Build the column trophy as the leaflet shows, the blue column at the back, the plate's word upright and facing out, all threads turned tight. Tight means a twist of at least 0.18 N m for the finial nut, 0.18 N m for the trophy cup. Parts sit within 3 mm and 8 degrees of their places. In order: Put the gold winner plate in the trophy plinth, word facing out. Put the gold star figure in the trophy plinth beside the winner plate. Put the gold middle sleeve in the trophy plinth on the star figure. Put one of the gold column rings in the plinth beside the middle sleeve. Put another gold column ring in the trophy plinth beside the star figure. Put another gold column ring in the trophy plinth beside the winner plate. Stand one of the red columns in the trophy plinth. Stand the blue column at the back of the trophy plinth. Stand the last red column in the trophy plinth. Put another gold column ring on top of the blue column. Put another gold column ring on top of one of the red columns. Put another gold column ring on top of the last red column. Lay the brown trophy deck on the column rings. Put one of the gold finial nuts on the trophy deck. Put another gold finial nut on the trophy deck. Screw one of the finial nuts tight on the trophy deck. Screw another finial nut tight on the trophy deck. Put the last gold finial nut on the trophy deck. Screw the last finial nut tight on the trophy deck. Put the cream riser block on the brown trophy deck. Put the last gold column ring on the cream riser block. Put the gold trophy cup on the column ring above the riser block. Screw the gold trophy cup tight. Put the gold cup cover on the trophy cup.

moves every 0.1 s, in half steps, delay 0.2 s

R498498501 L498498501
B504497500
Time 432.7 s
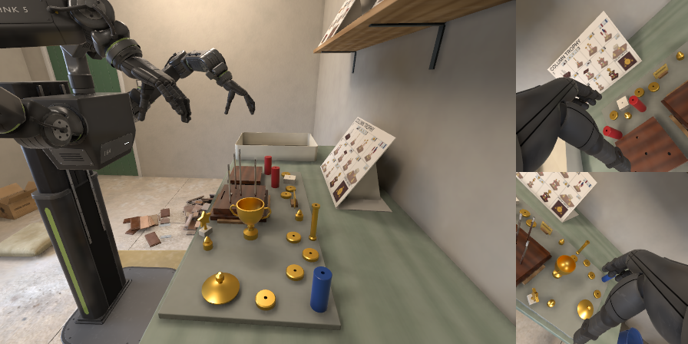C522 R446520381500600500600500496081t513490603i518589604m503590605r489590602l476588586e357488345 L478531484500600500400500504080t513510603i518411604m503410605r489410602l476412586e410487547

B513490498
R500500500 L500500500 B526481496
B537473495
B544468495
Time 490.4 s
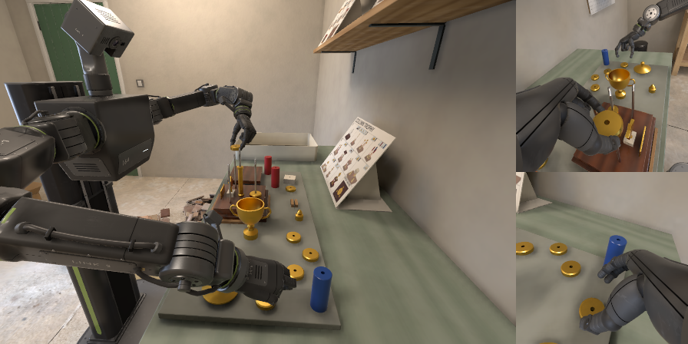C522 R500591339504587550600500493058t512504604i520574606m506574605r491534556l482533550e404531312 L477555451462587467434500576023t513485605i512437605m505462553r491464547l482465543e438520546

L496500501500500500500t500495499i501505499m500501501r500501501l501500501
Lm500501502r500501502l501501501
Lm500501503l501501502
hold
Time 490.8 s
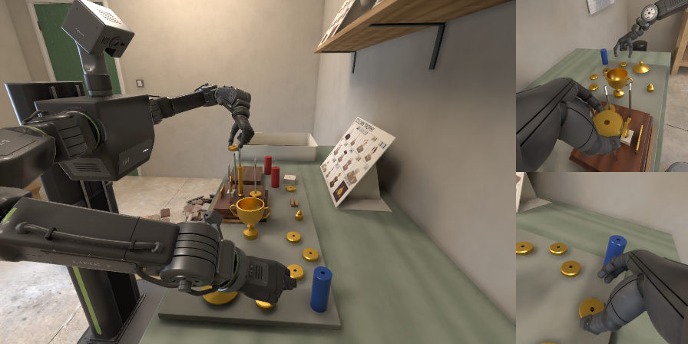C522 R500591339504587550600500493058t512504604i520574606m506574605r491534556l482533550e404531312 L476556451462587467434500576024t512486604i513437605m505462553r491464547l482465543e438520547

hold
L498508501
L498516501502500499500
L500520500
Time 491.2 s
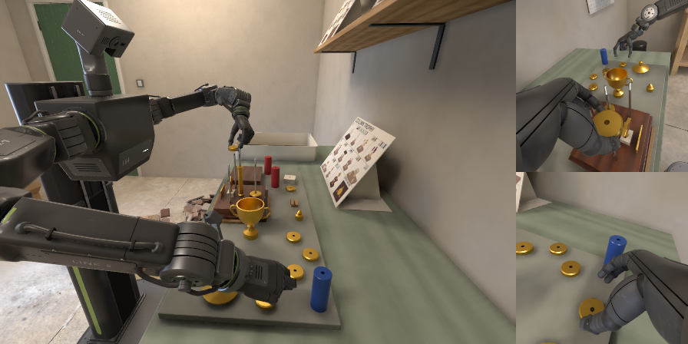C522 R500591339504587550600500493058t512504604i520574606m506574605r491534556l482533550e404531312 L476556451462587467435500576023t512486604i513437605m505463556r491465549l482466545e438520547

L500518500
L499514502
L499512502
L497512503
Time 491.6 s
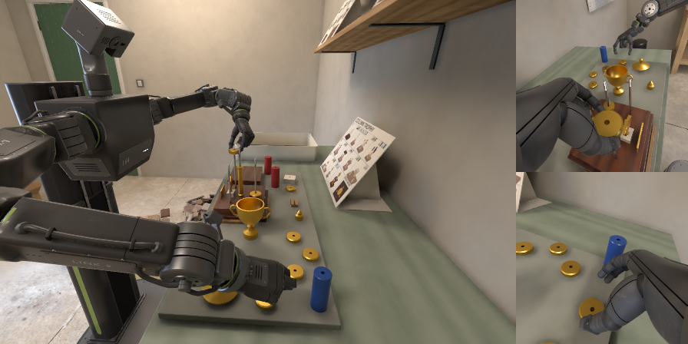C522 R500591339504587550600500492058t512504604i520574606m506574605r491534556l482533550e404531312 L476559451462587468435499576023t512486604i513437605m505463556r491465549l482466545e439521547

L498510501
L498508501
hold
hold
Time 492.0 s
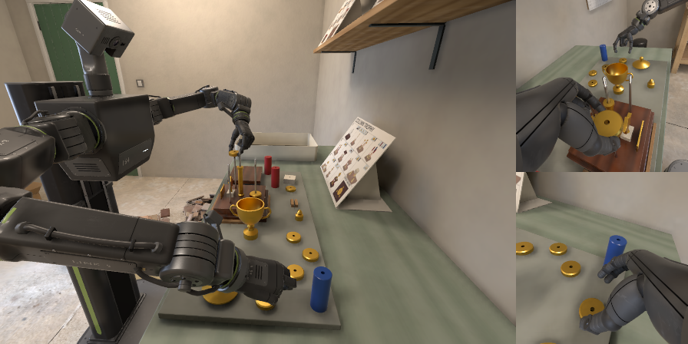C522 R500591339504587550600500493058t512504604i520574606m506574605r491534556l482533550e404531312 L476561451462587468435499576023t512486604i513437605m505463556r491465549l482466545e439522547

hold
hold
Rt500499500i500501500
Rt500496500i498505500m499491498
Rt500491500i496510500m498472485
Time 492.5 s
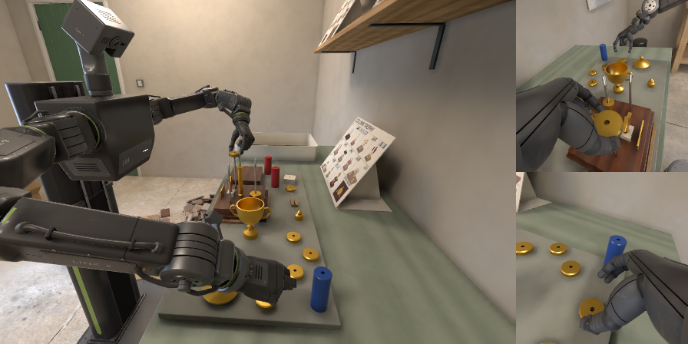C522 R500591339504587550600500493058t512504604i520574606m506574605r491534556l482533550e404531312 L476561451462587468435499576023t512486604i513437605m505463556r491465549l482466545e439522547

Rt500488499i494512498m499466469
Rt500490499i495509498m501475466
Rm501490477
Rm501497490
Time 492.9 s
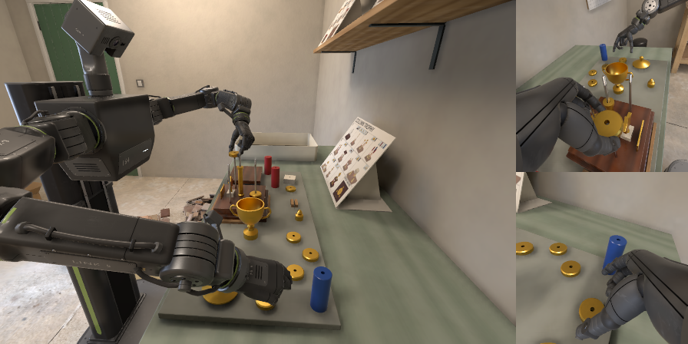C522 R500591339504587550600500493059t512493604i514586605m504542582r491534556l482533550e404531312 L476561451462587468435499576023t512486604i513437605m505463556r491465549l482466545e439522547

Rm500499495
Rm500500496 Lt501494500i500505500r500500501
R499508502t500509501i500495501 L497502503
R499530502t500514501i500489502 L497508503
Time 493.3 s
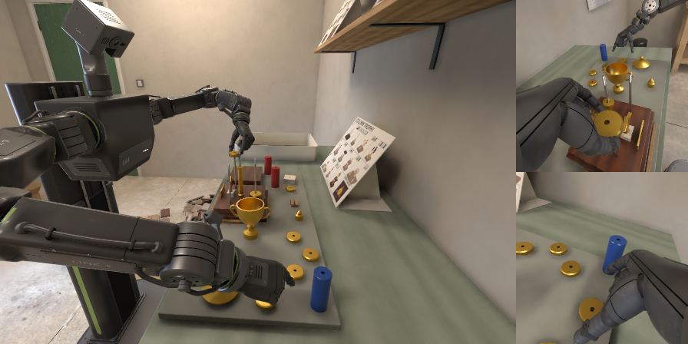C522 R500591339504587550600500493061t512490603i513589604m505536565r491534556l482533550e404531312 L476561451462587468435499576023t512486604i513437605m505463556r491465549l482466545e439522547

R499550502t500507501i500492501 L497512503
R497562503t500504500i500494500 L498514501
R497558503t500504500i500495500 L498514501
R496542501t500503500i500495500 L498514501
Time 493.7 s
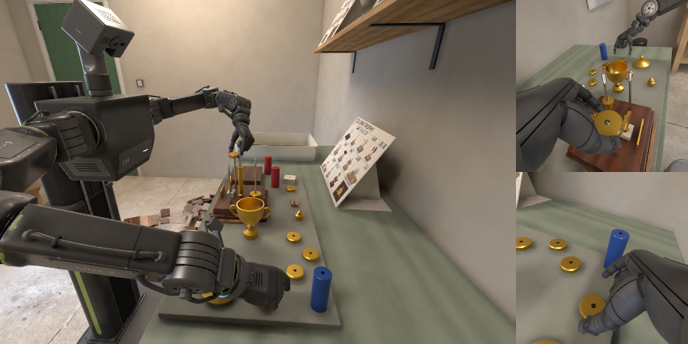C522 R500596339504587550600500493046t512500605i513579605m505537563r491534556l482533550e405533312 L476562451462587468435499576023t513486605i512436606m505463556r491465550l482466545e439522547

R499524502t500504500i500495500 L498520501
R498512501t500503500i500495500 L499532502
Rt500503500i500495500 L499550502t500493499i501507499e504514499
Rt500503500i500495500 L498564501t500494499i501506499e507518496
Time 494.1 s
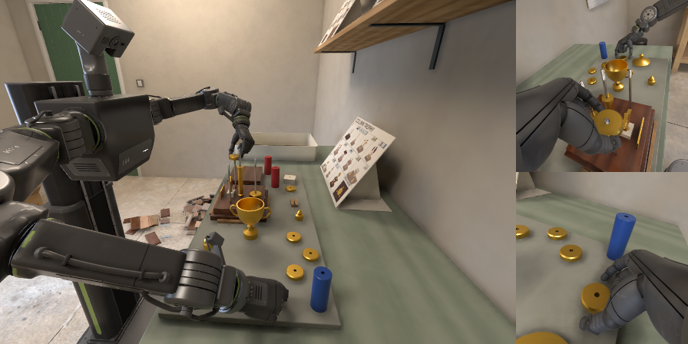C522 R500603339504586550600500493038t512505605i513573605m505537563r491534556l482533550e406536313 L476565451462587468435499576023t513486605i512436606m505463556r491465550l482466545e439523547

Rt500503500i500495500 L498572501
Ri500495500 L498578501
R499498502t500504500i500495500 L498580501
Ri500495500 L499582502
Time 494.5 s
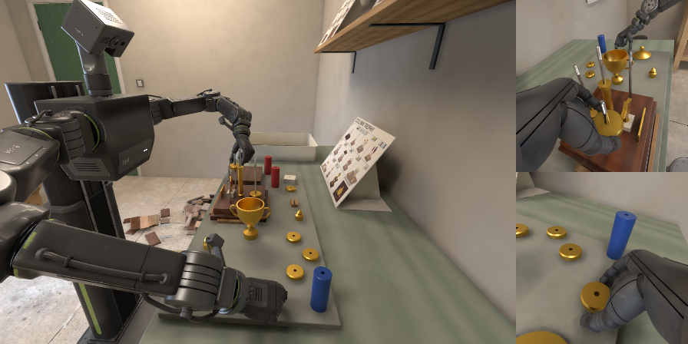C522 R500603339504587550600500493033t513507605i513567605m505537563r491534556l482533550e407536313 L476574451462587468435499576023t513486605i513437605m505463556r491465550l482466545e440526546

Rt500504500i500495500 L499578502
Rt500504500i500495500 L499570502
Rt500505500i500495500 L496556501t500492499e508522492
Rt499503499i500497499 L496538501t499493499e505514495
